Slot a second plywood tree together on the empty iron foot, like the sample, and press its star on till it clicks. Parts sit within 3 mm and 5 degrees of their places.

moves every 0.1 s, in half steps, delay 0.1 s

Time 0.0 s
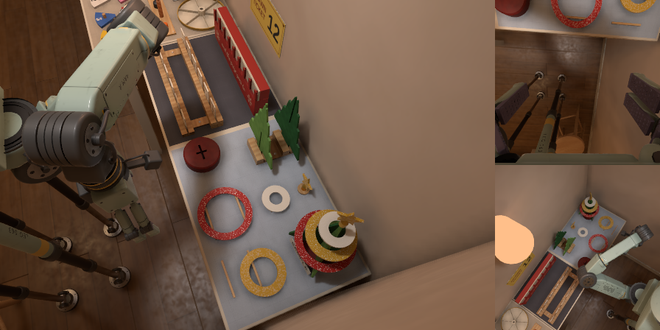C563 R452646302509600502542498409120e447616386

hold
B500503500
B500510500
B500520500
B500529500
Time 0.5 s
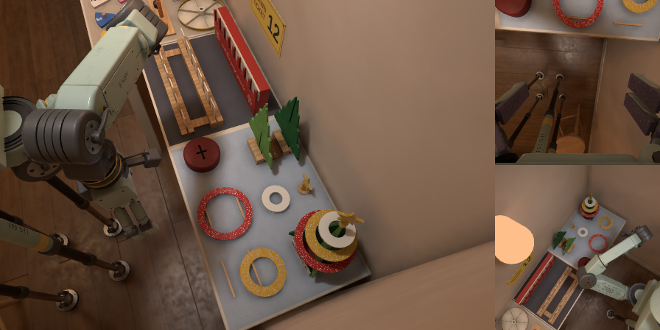C563 R451646306509600502542498410120e446616390

B500534500
B500536500
B500533499
B500527499
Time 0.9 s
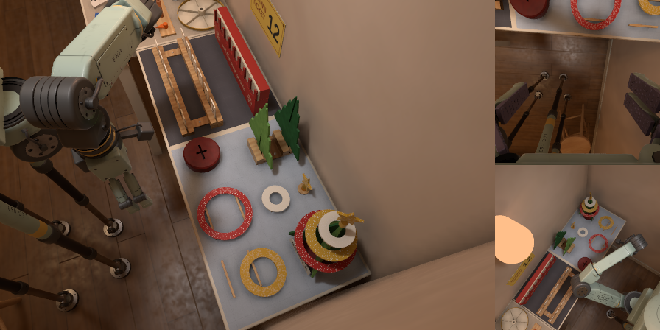C563 R446646318509600502542498410120e442616400

B500518500
hold
hold
hold
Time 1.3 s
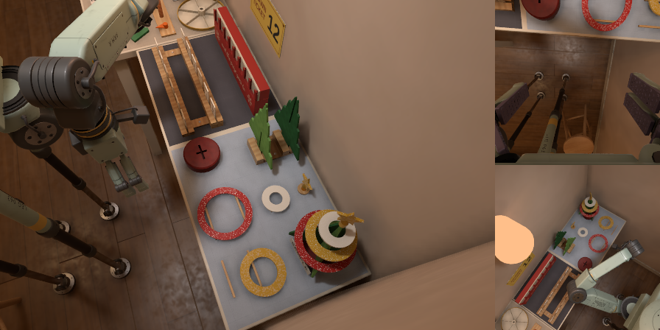C563 R444646324509600501542497409120e440617407

hold
hold
hold
hold
R500504500
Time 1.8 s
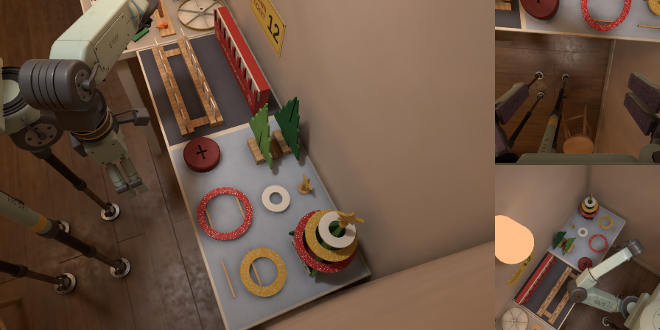C563 R444646323509600502542498409120e440616407

R500518500e500518500
R500536500e500536500
R500550500e500548500
R500552500e501548502
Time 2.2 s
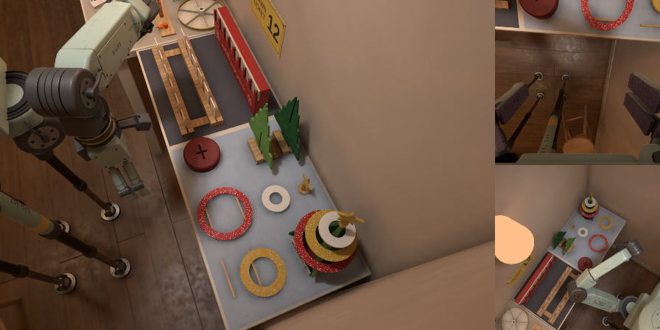C563 R444653323509600502542498409120e440622407

R500550500e501546502
R500542500e500542500
R500526500e498534497
hold
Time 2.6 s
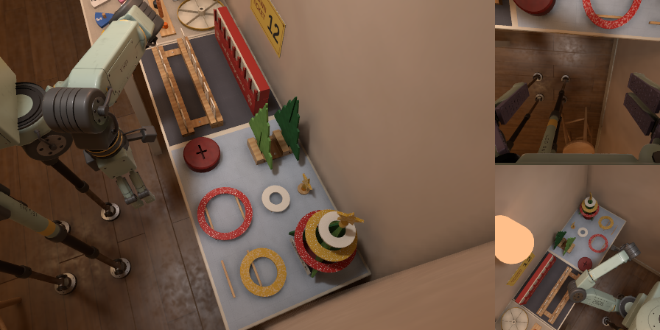C563 R444661323509600502542498409120e440631407

hold
hold
hold
hold
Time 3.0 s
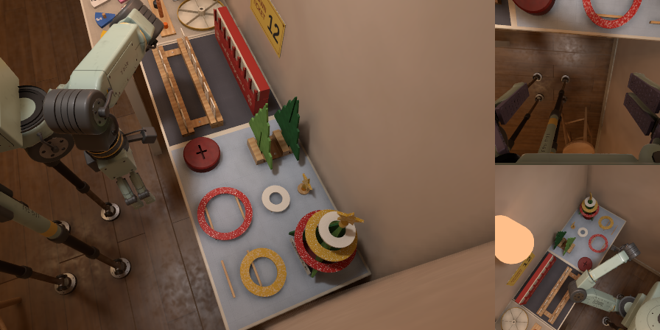C563 R444661323509600502542498409120e440631407

R520500520500512497460
R539500544502524496460
R558498567504534492460e474528553
R569496579503542488460e443508568
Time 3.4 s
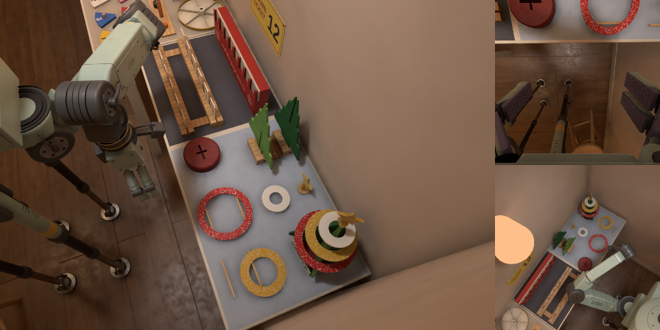C563 R451661331512599501529498404106e438636413

R576492586504546485460e427504574
R577490587502546486460e432512566
R577490587501546484460e440524560
R574488587500546483460e442524553
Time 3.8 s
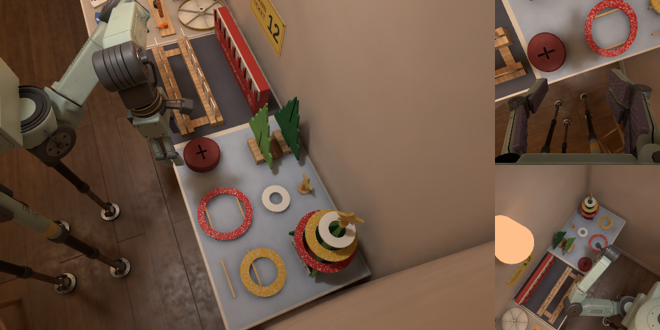C563 R465660346520598498500498400074e428638424

R575488584500544483460e445522547
R576490583498544484500e455526537
R580490581497544485500e465526530
R581490580495546486500e481528521
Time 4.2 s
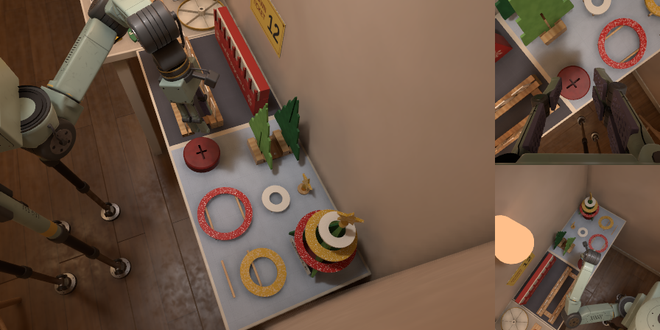C563 R482657366529595487465498406033e416644435

R586490576495546486500e499532513
R590494571496546488500e526540501
R596498559495546489500
R601500548495548489500e548516478
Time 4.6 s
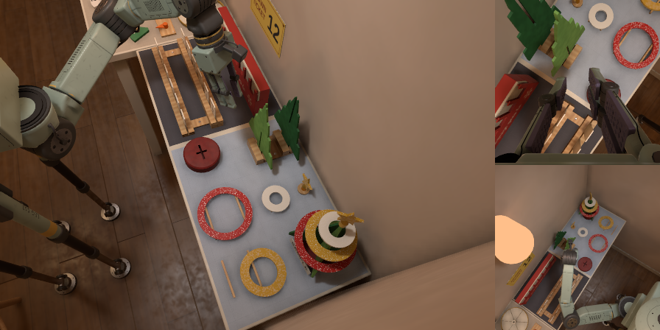C563 R500656381530592474436498423030e419652435

R607502539494548492500e553496464
R606504532494548492500
R603508520493544490500
R595510513494540492500
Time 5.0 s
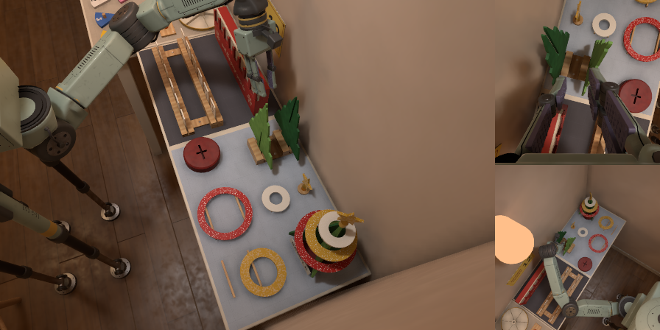C563 R519656388524589461416498445030e429651429

R575508505495530493500
R553506499497520495500
R528502497498510497500
hold
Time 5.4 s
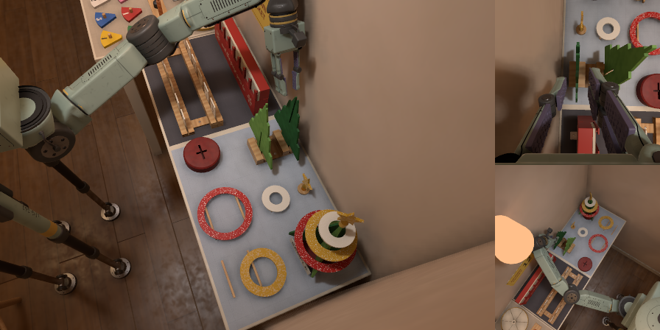C563 R533658390518587453407500463030e443650415

hold
hold
hold
hold
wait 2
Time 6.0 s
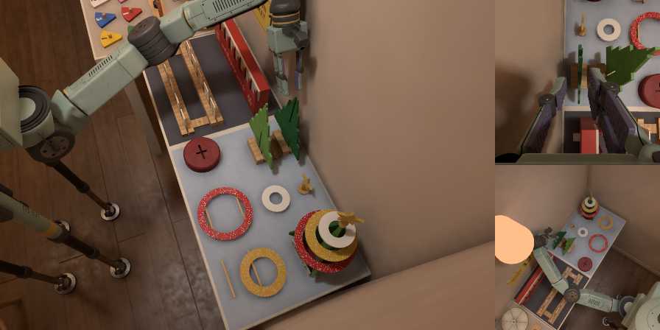C563 R533658389519587454407500463030e443650415

R500500497
hold
hold
hold
R502518489
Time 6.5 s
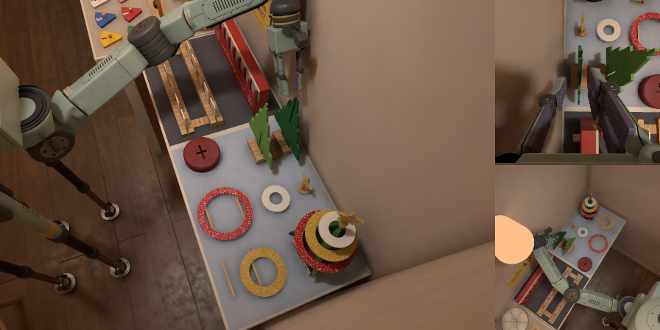C563 R533658389519587453407500463030e444650415

R505536477
R510548469
R510548469
R508546470
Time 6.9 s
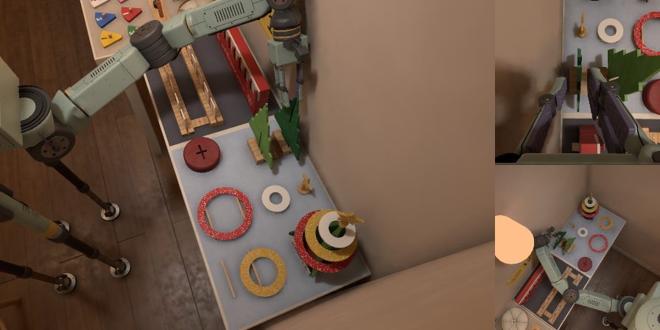C563 R535666383519587454407500463030e444655417

R507544473
R509540474
R507536478
R506526484
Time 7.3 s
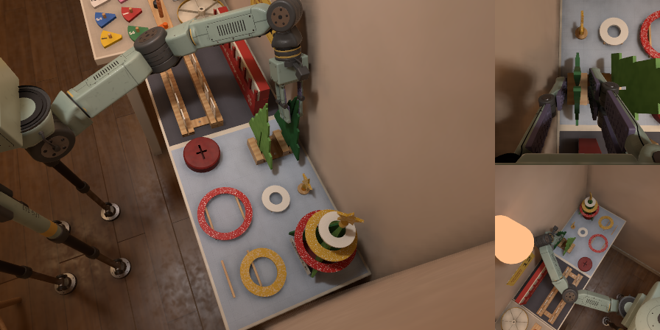C563 R536674379519587454407500463030e444659417

R505520489
R504512495
hold
hold
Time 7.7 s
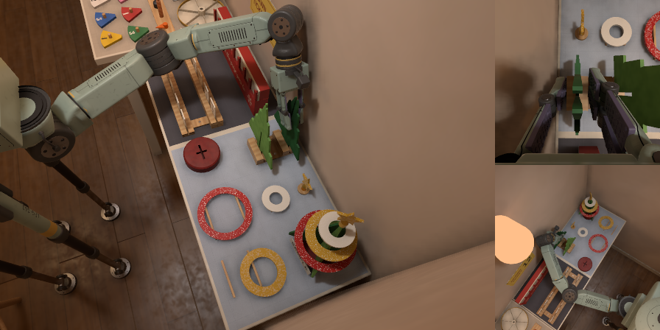C563 R537677377519587453407500463030e445662418

hold
R500500500500500500470
hold
hold
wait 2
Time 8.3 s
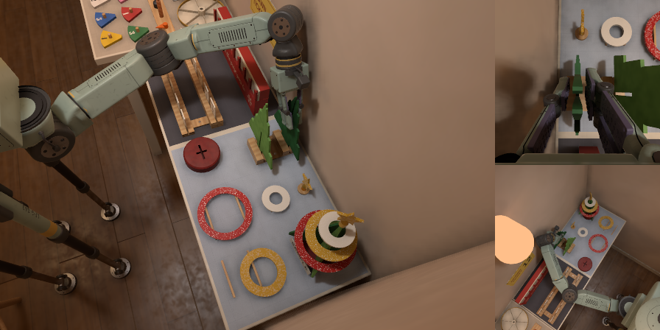C563 R537677377519587453407500463013e445662418

hold
hold
hold
hold
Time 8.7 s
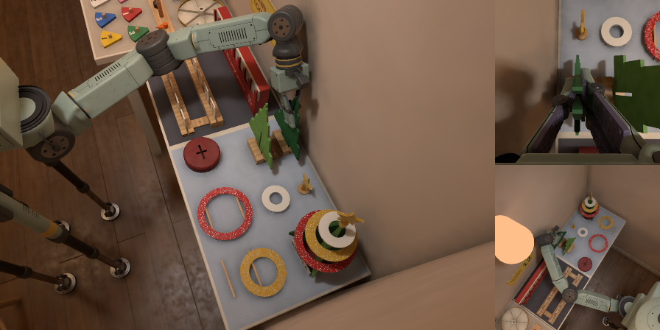C563 R537677377519587453407500463004e445662418

hold
R500488500
R500470500
R499454498
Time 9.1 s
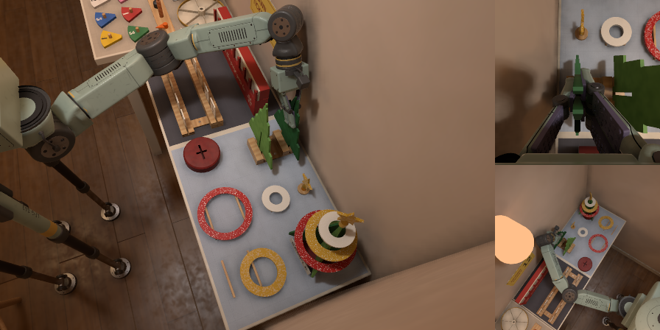C563 R537676377518587453407500463004e445661417

R499446498
R500450500
R500458500
R500474500
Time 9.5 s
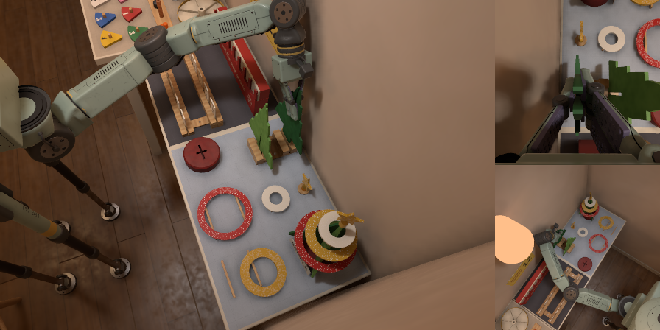C563 R537667377518587453407500463004e446655414

R500488500
hold
hold
hold
hold
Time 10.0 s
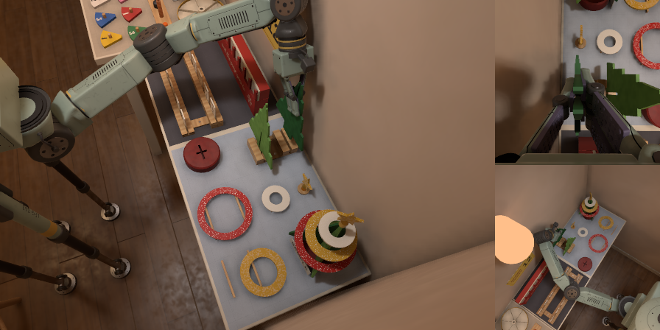C563 R537664376519587453407500463004e446653413

hold
R500500503
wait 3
R490480514
R479456530
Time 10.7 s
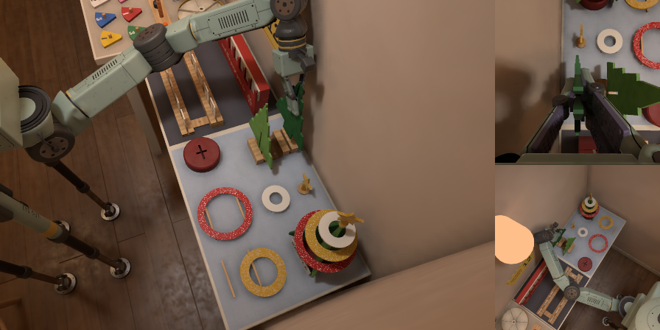C563 R537663377518587453407500463004e446653413

R465432544
R457424550501500502500
R449418556504498502500
R441418555
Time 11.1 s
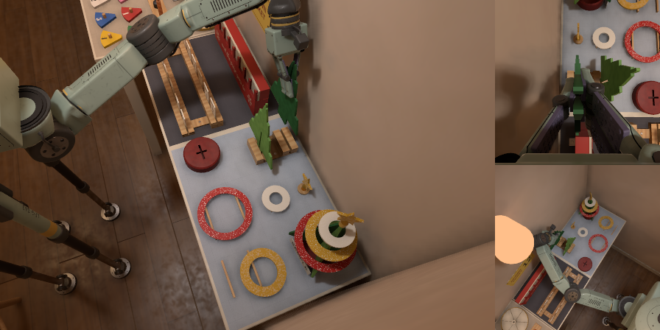C563 R530650386518587454407500463004e441644414

R430428547504500502500
R421442541504502502500
R409464531504502502500
R403486515
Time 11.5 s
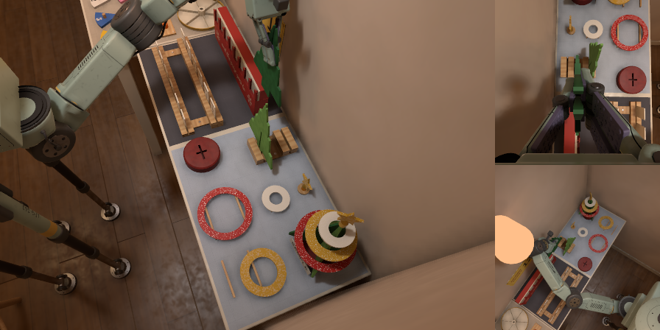C563 R515636396518588457407501463004e431638421

R403518498498502501500e416524575
R404542482497504502500e406526572
R410562471496504501500e404532566
R417570463e416544555
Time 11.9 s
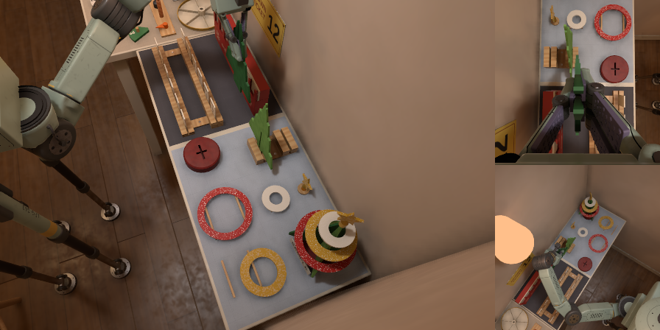C563 R495640395518588457407501463004e413644436

R424578456494502502500e430556547
R430578454494502502500
R437574454
R445566458497500500500
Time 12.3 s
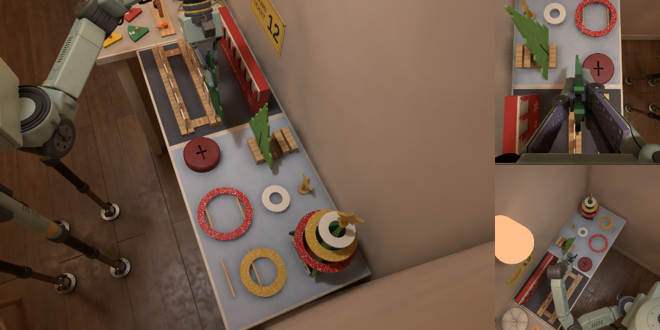C563 R482654387518587455407501464004e402652443

R458552466
R473534475
R485518486
R495508493498500501500
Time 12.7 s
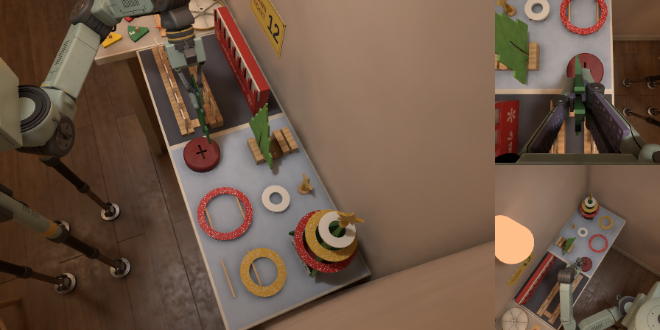C563 R472665380518587454407501464004e395660446

R499500498
hold
hold
hold
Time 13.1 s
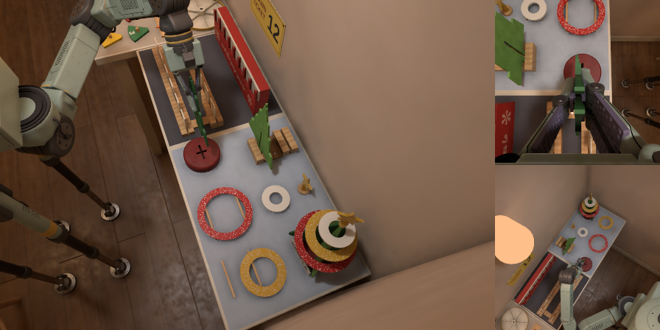C563 R472665379518587453407500464004e395660446

R503504476
R507508451
R508510435
R507510438
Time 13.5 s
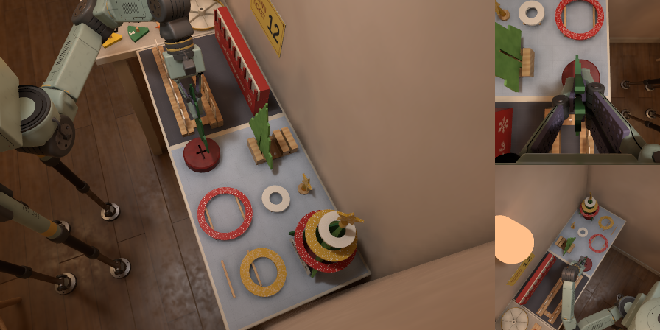C563 R473666371518587453407500464004e399659445

R505514452498502501500
R505518469
R502520486
R501522494
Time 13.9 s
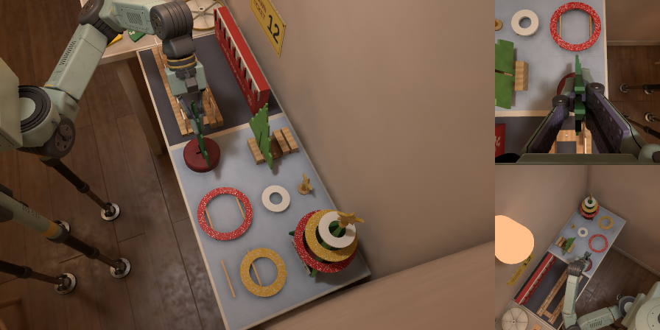C563 R474669364517587453406499465004e402658444

R500522500
R500524500
R500528500
R500530500
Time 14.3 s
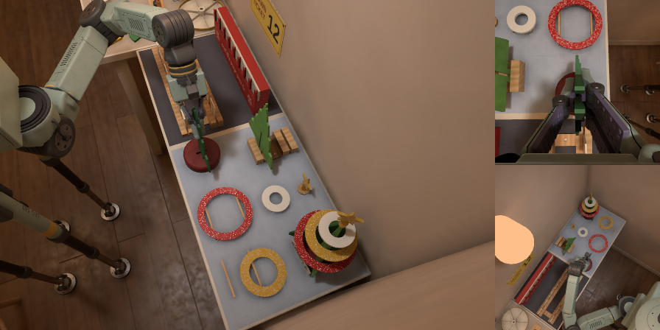C563 R474675364517587453406499465004e402662445

R500520500
hold
R500502500
hold
R500502500500500500524
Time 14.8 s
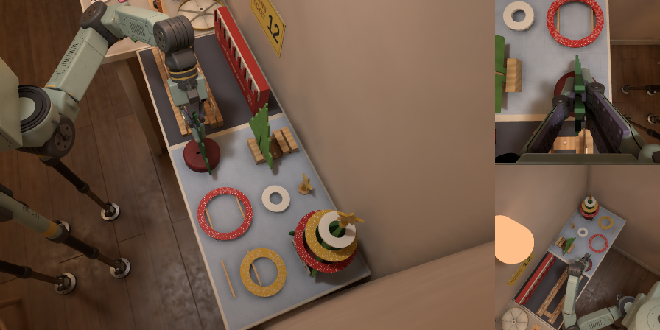C563 R474677364517586453406499465004e401663445

hold
hold
hold
hold
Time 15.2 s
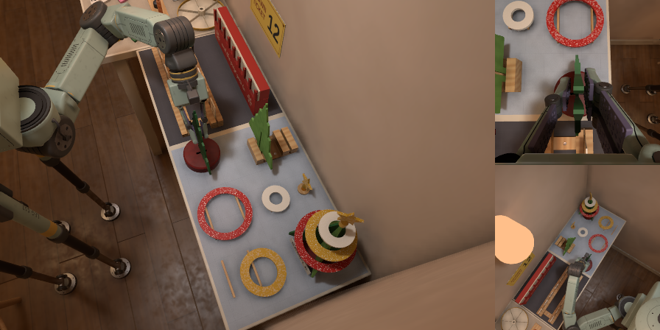C563 R474678364517586453406499465027e401664445

hold
hold
hold
R495480511
R492460523
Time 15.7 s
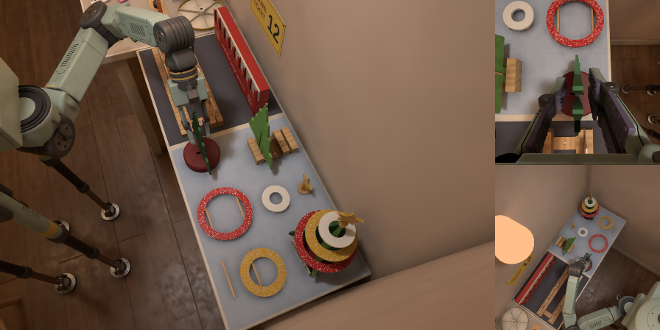C563 R474678364517586453406499465030e401663445

R487444534
R483440542503500500500
R477440553506502501500
R476444566507504503500
